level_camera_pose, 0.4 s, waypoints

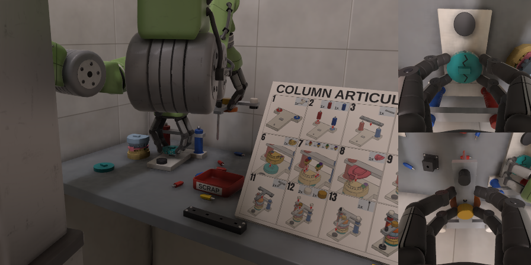R 71 173 977, 10 97 24, -92 0 39, 22, tips 18 -18 146, 18 20 146, -18 19 146, -18 -18 146. L -76 319 1048, 0 100 0, -92 0 39, 40, tips 19 28 146, 18 -28 146, -18 -28 146, -18 28 146. Base. Camera 364, 0 25 97, 100 -1 0
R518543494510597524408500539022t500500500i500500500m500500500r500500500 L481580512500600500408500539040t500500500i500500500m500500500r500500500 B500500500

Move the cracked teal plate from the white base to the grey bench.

R518543494510597524408500539007t500521490i500467483m500468484r500529485 L470577492500600500408500539025t500492498i500511497m500511497r500490498
